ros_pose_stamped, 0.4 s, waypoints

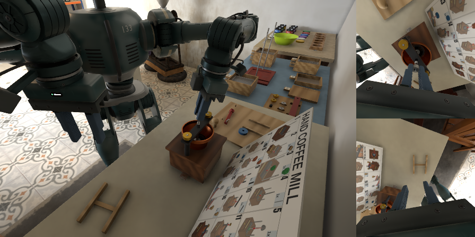R 496 -118 273, 0 -1 -100, -50 -86 1, 40. L 459 161 211, -6 -20 -98, 96 -26 -1, 16. Base. Camera 804 -62 512, -72 32 -62, 42 91 -2
right_pose: {position: {x: 0.4962, y: -0.1183, z: 0.2727}, orientation: {x: 0.965, y: -0.260, z: -0.001, w: 0.003}}
right_gripper: {position: 0.0396}
left_pose: {position: {x: 0.4591, y: 0.1608, z: 0.2106}, orientation: {x: 0.790, y: 0.604, z: -0.084, w: 0.061}}
left_gripper: {position: 0.0158}
base: {forward: 0.0000, left: 0.0000, turn_left: 0.000}

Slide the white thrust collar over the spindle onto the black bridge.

right_pose: {position: {x: 0.4961, y: -0.1181, z: 0.2729}, orientation: {x: 0.965, y: -0.260, z: -0.001, w: 0.004}}
left_pose: {position: {x: 0.4590, y: 0.1609, z: 0.2011}, orientation: {x: 0.790, y: 0.604, z: -0.084, w: 0.061}}
left_gripper: {position: 0.0003}
